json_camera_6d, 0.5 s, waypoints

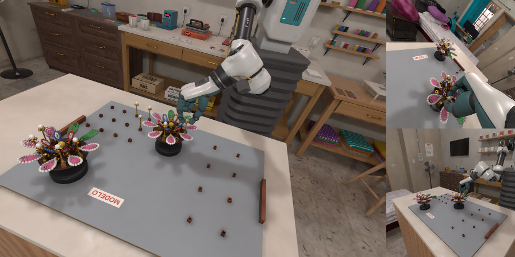R -16 -26 581, -23 78 58, -97 -15 -19, 3, tips 15 35 125, 16 61 126, 6 44 71, -10 41 63, -21 40 57. Base. Camera 475, 16 -78 -60
{"arm": {"position": [-0.016, -0.026, 0.581], "rotation": [0.057, 0.607, -0.793, -0.971, -0.151, -0.185], "gripper": 0.003, "thumb": [0.015, 0.035, 0.125], "index": [0.016, 0.061, 0.126], "middle": [0.006, 0.044, 0.071], "ring": [-0.010, 0.041, 0.063], "little": [-0.021, 0.040, 0.057]}, "base": [0.000, 0.000, 0.000]}

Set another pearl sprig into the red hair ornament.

{"arm": {"position": [-0.016, -0.026, 0.581], "rotation": [0.057, 0.607, -0.793, -0.971, -0.151, -0.186], "gripper": 0.010, "thumb": [0.015, 0.029, 0.125], "index": [0.016, 0.066, 0.126], "middle": [0.006, 0.044, 0.072], "ring": [-0.010, 0.041, 0.063], "little": [-0.021, 0.040, 0.057]}, "base": [0.000, 0.000, 0.000]}
